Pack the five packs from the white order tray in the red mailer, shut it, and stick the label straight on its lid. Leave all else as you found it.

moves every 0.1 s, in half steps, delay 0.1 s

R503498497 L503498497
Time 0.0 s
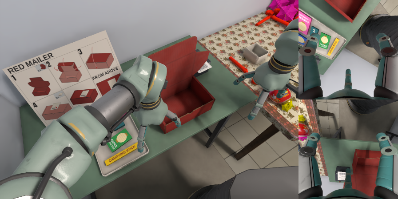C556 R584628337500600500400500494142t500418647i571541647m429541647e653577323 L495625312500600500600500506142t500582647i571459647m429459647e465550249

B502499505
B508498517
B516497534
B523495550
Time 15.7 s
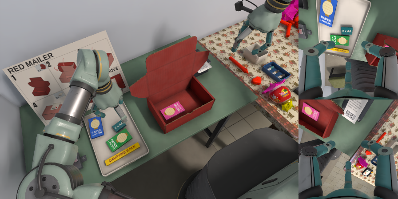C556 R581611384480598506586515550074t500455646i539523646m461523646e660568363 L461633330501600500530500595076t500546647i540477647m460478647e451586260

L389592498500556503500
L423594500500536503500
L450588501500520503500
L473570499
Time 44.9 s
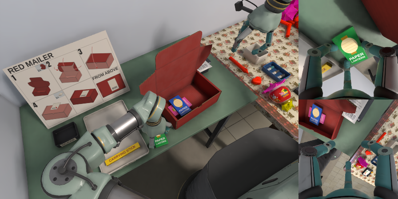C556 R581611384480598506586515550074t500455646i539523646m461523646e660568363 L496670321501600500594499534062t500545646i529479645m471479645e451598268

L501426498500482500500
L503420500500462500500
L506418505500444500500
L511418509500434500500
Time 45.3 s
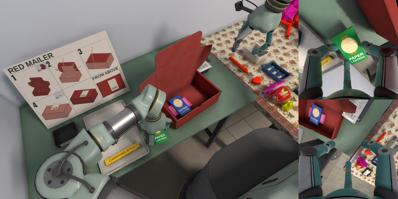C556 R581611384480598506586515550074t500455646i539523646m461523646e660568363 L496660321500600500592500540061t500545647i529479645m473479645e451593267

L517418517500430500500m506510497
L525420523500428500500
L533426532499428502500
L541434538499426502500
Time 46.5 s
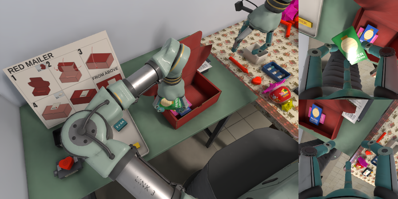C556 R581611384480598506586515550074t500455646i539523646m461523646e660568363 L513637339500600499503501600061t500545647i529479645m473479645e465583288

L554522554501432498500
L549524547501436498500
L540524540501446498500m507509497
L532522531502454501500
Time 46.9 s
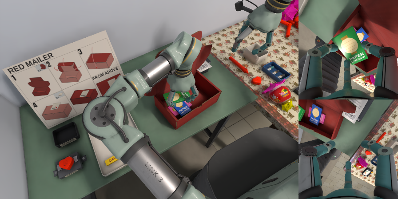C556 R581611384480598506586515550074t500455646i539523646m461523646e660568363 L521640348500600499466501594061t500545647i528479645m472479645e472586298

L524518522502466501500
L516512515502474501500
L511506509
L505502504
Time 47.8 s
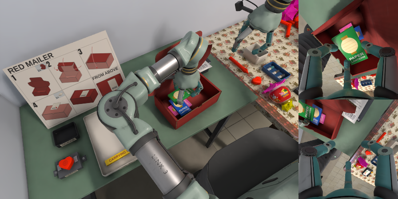C556 R581611384480598506586515550074t500455646i539523646m461523646e660568363 L526644354500600500444500583061t500545647i528479645m472479645e477590303

R485566493476540504500t500502500i497498500m503498500 L500592497
R482586493471550505500t500499500i502501500m498501500 L500598497
R481596492467558506500 L500586497
R479600491467562506500 L501568496500500500500i493508497m507508497
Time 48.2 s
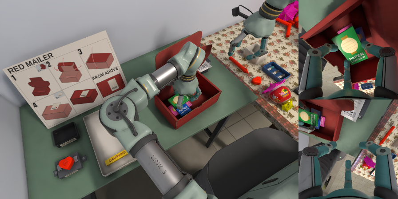C556 R580617383479598501591519537064t500459646i534520646m466520646e659573365 L526653354500600500444500583061t500545647i528479645m472479645e476598304

R478602490465564508500 L500544497t500489498i498505499m502505499
R476602488464564507500 L500524497t500499500i508499501m492499501
R476602488464562507500 L500510497t500505500i515495502m485495502
R478600490467560506500 Lt500506500i516495501m484495501
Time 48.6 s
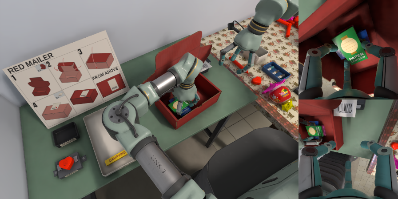C556 R576635382474596490597526498071t500456646i538522646m462522646e659584369 L526664354500600500443500582063t500546647i529478645m471478645e476603304

R478592490469556506500 Lt500505500i514497500m486497500
R480582489472552506500 Lt500502500i505499500m494499500
R480568489475544506500 Li501500500m499500500
R485556490479536504500 Li498500500
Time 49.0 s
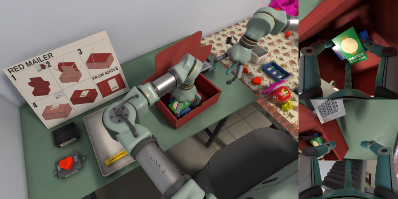C556 R573648381468593483591526468071t500456646i538522646m462522646e660596371 L526665354500600500443500582087t500551647i545474647m455474646e476604304

R486542492485526503500
R489528494490518502500
R494516495494512501500
hold
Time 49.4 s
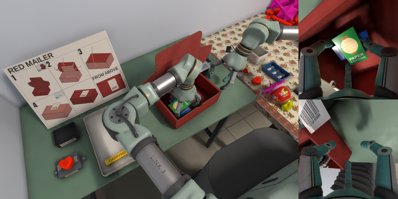C556 R570658379462590479582522447071t500456646i538522646m462522646e660602372 L526665354500600500443500582087t500551647i544474647m455474647e476604304

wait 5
R498496496
hold
hold
hold
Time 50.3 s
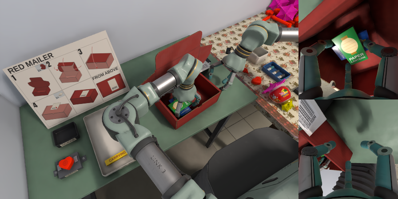C556 R570659379462590479580522445071t500456646i538522646m462522646e660603372 L526665354500600500443500582087t500551647i544474647m455474647e476604304

hold
L498466496500502500500t500492500i493504500m507504500
L495432491500506500500t500488500i490506500m510506500
L487390482500508500500t500488500i490506500m510506500e491434485
L475366467500510500500t500489500i490506500m510506500
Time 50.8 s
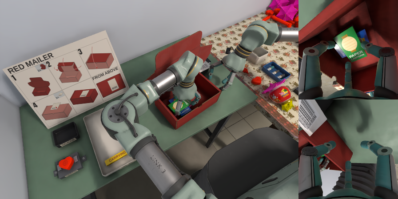C556 R570659379462590479580522445071t500456646i538522646m462522646e660603372 L526660353500600500445500583071t500542647i537478647m462478647e476602304

R498496496 L455360451500512500500t500497499i496502499m504502499
R494496495 L435366437500514500500t500493498i491505498m509505498
R491496492 L410386427498514499500t500499500i499501500m501501500
R485498490 L389408424498514499500t500494499i494504499m506503499
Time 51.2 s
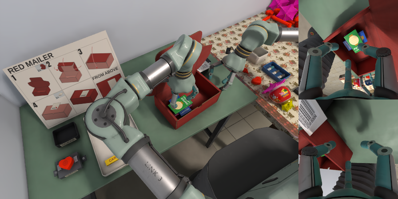C556 R570659379462590479580522445071t500456646i538522646m462522646e660603372 L519639347500600501450500587052t500534646i529483646m471483646e471589297

R483498486 L370436429498512499500t500500501i501500501m500500501
R478498482 L357458436500512500500t500497499i496502499m504502499
R475496477 L347482448500512500500t500502501i502499501m499499501
R471496472e474498507 L342500460499514502500
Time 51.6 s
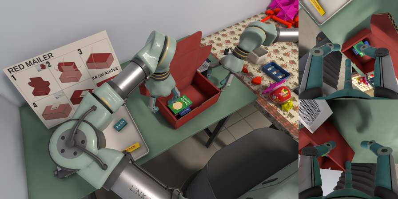C556 R567659378462590479580522445071t500456646i538522646m463522646e658603372 L503630337501600500455500589048t500532646i527484646m473484646e461581281

R469498468e471496507 L340522472499514502500m498499501
R471498466e471498507 L343540481499514502500
R472498467e475496506 L351560488500512500500
R476498473 L363578492500512500500
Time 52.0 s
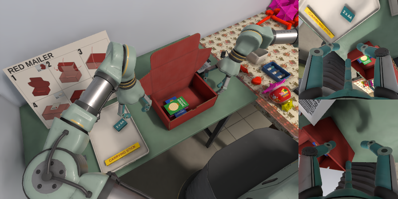C556 R563659373462590479581522445071t500456646i538522646m463522646e655603373 L479632332501600500462500592050t500533647i529484647m472483647e454582267

R479498478 L387592496502512501500
R487494484 L412596498500512503500
R501488493 L442592499500510503500
R514480501502498501500t500498500i501501500m499501500 L464584500500508503500
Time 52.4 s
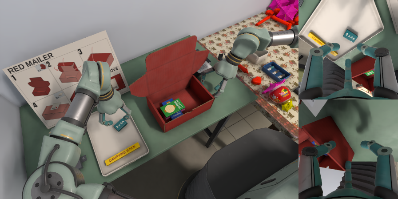C556 R559659370462590479581522445071t500456646i538522646m462522646e652602374 L459645332501600500468500595050t500533647i529484647m472483647e450590262

R527466509507488501500 L481566498
R534452515514476498500 L493548499502504501500
R542434521521460496500 L498528499
R546418526529448495500
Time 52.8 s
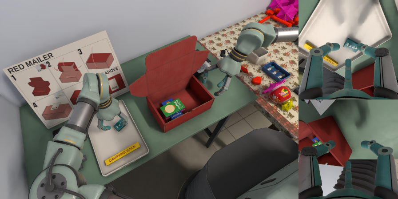C556 R563654371463591481584524451074t500455646i538522646m462523646e654600373 L454657332500600500471500596050t500533647i529484647m472483647e449596261

R549408529533442494500
R549402529536438493500
R547398528536438493500
R544396528536438493500
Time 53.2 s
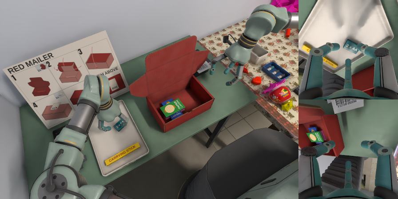C556 R570641376471595487595527483074t500455646i538523646m462523646e656590371 L454659332500600500472500596050t500533647i529484647m472483647e449597261

R540394527535438492500
R536396526533438494500
R531402522531442494500
R528412520529448495500
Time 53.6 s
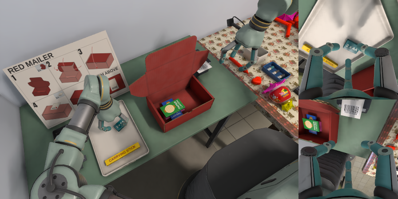C556 R576625381477597496595524519074t500455646i538523646m462523646e658578367 L454659332500600500472500596050t500533647i529484647m472483647e449597261

R525424517525456494500
R519436515521464496500
R514452511515474497500
R509466508513482497500
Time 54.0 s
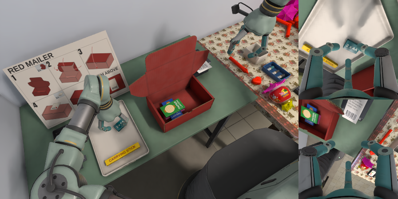C556 R579614384479598503588518543074t500455646i538523646m462523646e659571364 L454658332500600500472500596050t500533647i529484647m472483647e449597261

R506480502
R504488501504494498500
hold
hold
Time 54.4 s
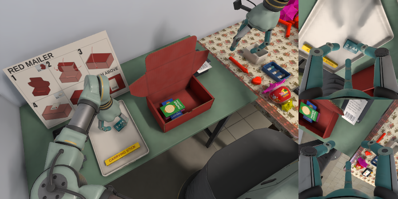C556 R580611385480598506586515550074t500455646i538523646m462523646e659568363 L454659332500600500472500596050t500533647i529484647m472483647e449597261

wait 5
R504498498
hold
hold
hold
hold
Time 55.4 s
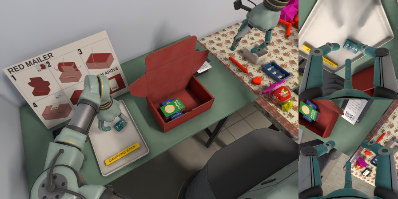C556 R581611385480598506586515550074t500455646i538523646m462523646e659568363 L454659332500600500472500596050t500533647i529484647m472483647e449597261

L506520499
L507544501
L507560501
L504558501t500496500i496502500m504502500
L503542500t500488500i490506500m510506500
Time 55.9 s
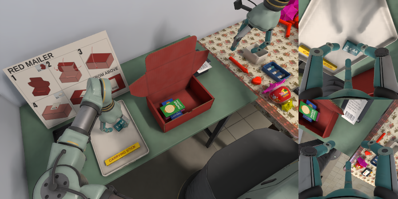C556 R581611385480598506585515550074t500455646i538523646m462523646e659568363 L455664332500600500472500596050t500533647i529484647m472483647e449600262

L501526498t500488500i490506500m510506500
Lt500498499i498501499m502501499
Lt500497498i496502498m506505497
Lt500493496i492505495m511509494
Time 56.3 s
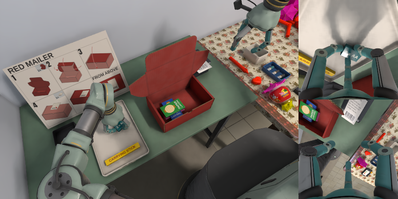C556 R581611385480598506585515550074t500455646i538523646m462523646e659568363 L455669332500600500472500596035t500526647i520488647m477485647e449603262

Lt500490496i489506495m513509494
Li491505496
L501500498m511509495
L501498498
L501492498m511510495
L501480498
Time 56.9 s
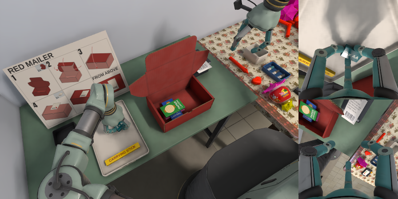C556 R581611385480598506586515550074t500455646i538523646m462523646e659568363 L455669332500600500472500596032t500525646i518489645m478486646e449603262

L501458498t500493498i494503498m509509496
L507436498t500494498i497502498m507508496
L528412497m507508497
L557396497500498500500
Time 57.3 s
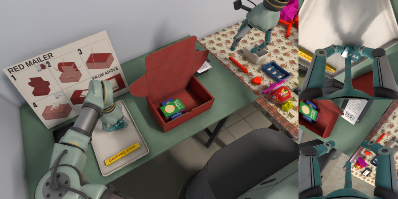C556 R580611385480598506585515550074t500455646i538523646m462523646e659568363 L455664332500600500472500596033t500526646i519489645m478487646e449601262

L594390498500496500500
R501498498 L621394500499494502500
L643406505497494500500
L655418509497494500500
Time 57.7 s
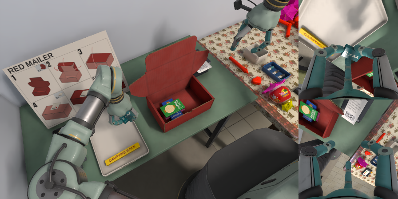C556 R581611385480598506586515550074t500455646i538523646m462523646e659568363 L469648332500600500470500595033t500526646i519489644m478487646e450593263

L661430517498494499500
L663442524500494500500
L666456533500494500500
L665470543500494500500
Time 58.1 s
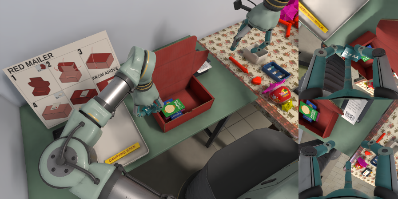C556 R580611385480598506586515550074t500455646i538523646m462523646e659568363 L493637335500600500467500594033t500526646i519489644m478487646e456586273

L665488553501494498500
L659504561500494497500i497501499m507509496
L645520565501494498500
L627530566
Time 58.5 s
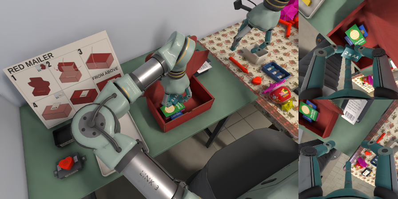C556 R581611385480598506586515550074t500455646i538523646m462523646e659568363 L518636344500600500464500593033t500526646i519489644m477487646e468584291

L603536560501496498500
L581536552501496498500
L557530541
L539522529
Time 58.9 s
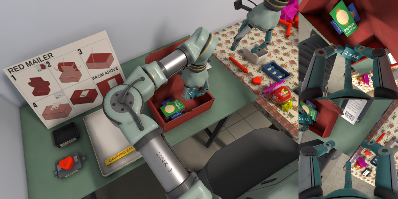C556 R581611385480598506585515550074t500455646i538523646m462523646e659568363 L534641354500600499462501592033t500526646i518489644m477487646e481587305

L523514516
hold
hold
hold
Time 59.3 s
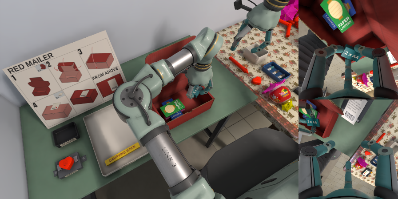C556 R581611385480598506585515550074t500455646i538523646m462523646e659568363 L538644357500600499461501592033t500526646i518489644m477487646e486589309

hold
hold
hold
L497496497i498502500
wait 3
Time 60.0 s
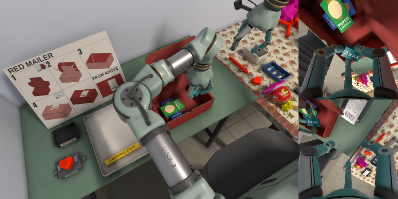C556 R581611385480598506585515550074t500455646i538523646m462523646e659568363 L538644357500600500461500592033t500526646i519489645m477487646e486589309

hold
L495524493500494500500
L492552491502490501500
L490584490
L492598494
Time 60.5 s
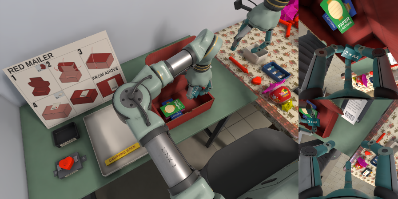C556 R581611385480598506585515550074t500455646i538523646m462523646e659568363 L537645357500600500460500592033t500526646i519489645m477487646e485591309

L497598495500496500500
L500588497
L500570497
L500554497t500494498i499501499m505507497
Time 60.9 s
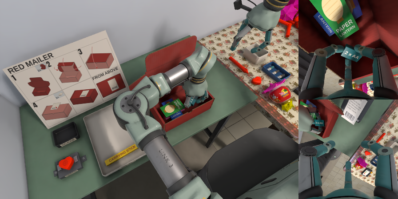C556 R581611385480598506585515550074t500455646i538523646m462523646e659568363 L536661356500600500457500590033t500526646i519489645m477487646e483601310

L500536497t500498499m502502499
L500520497t500501500i501500500m499500500
Lt500502500i502499500m498499500
Lt500503500i503498500m497499500
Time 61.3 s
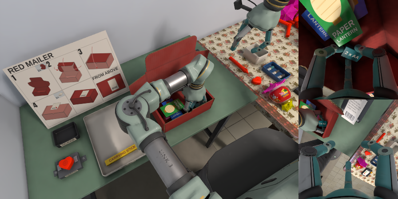C556 R581611385480598506585515550074t500455646i538523646m462523646e659568363 L536669356500600500456500590035t500527646i519489645m477486646e483606310

Lt500503500i504498500m497498500
Lt500503500m498499500
Lt500501500i505497501
Lt500501500i504497501m499499500
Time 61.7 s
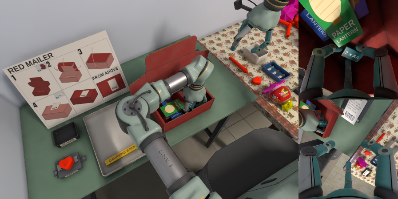C556 R581611385480598506585515550074t500455646i538523646m462523646e659568363 L536669356500600500456500590042t500531646i523488645m474485646e483606310

L498492496i502498501m501500500
L495462493t500499500i501499501m501500500
L486428489
L466394472500498500500
